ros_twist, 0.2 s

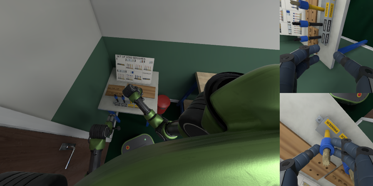R 456 -156 153, 2 -1 -100, -32 95 -1, 19, tips 0 -19 145, 12 17 146, -12 17 147. L 350 93 193, 67 -33 -66, -60 29 -75, 26, tips 0 22 145, 12 -21 147, -12 -21 147. Base. Head -22 60. Camera 94 -25 924, 46 -19 -86, -38 -92 0

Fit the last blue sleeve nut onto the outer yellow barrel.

right_twist: {linear: {x: 0.000, y: 0.000, z: 0.000}, angular: {x: 0.00, y: 0.00, z: 0.00}}
right_gripper: {position: 0.004}
right_thumb: {thumb_x: 0.000, thumb_y: -0.001, thumb_z: -0.005}
right_index: {index_x: 0.000, index_y: 0.000, index_z: 0.000}
right_middle: {middle_x: 0.000, middle_y: 0.000, middle_z: 0.000}
left_twist: {linear: {x: 0.000, y: 0.000, z: 0.000}, angular: {x: 0.00, y: 0.00, z: 0.00}}
left_gripper: {position: 0.026}
left_thumb: {thumb_x: 0.000, thumb_y: 0.000, thumb_z: 0.000}
left_index: {index_x: 0.000, index_y: 0.000, index_z: 0.000}
left_middle: {middle_x: 0.000, middle_y: 0.000, middle_z: 0.000}
cmd_vel: {linear: {x: 0.000, y: 0.000}, angular: {z: 0.00}}
head: {pan: 0.00, tilt: 0.00}
